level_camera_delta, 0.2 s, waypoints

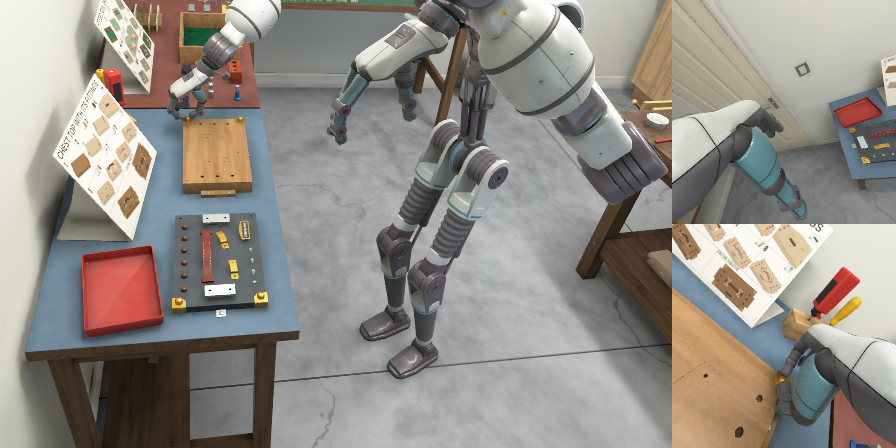R -392 1055 1752, -2 100 0, -94 -2 -34, 3, tips 24 40 134, 28 71 136, 9 56 79. L 112 490 859, 0 100 0, 86 0 51, 119, tips 21 14 152, 30 -130 154, 6 -130 154. Base. Camera 1906, 6 64 77, 99 -10 0

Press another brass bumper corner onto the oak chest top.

R500506500500500500497t501511495i501490494m500500501 L500500500 B500500500
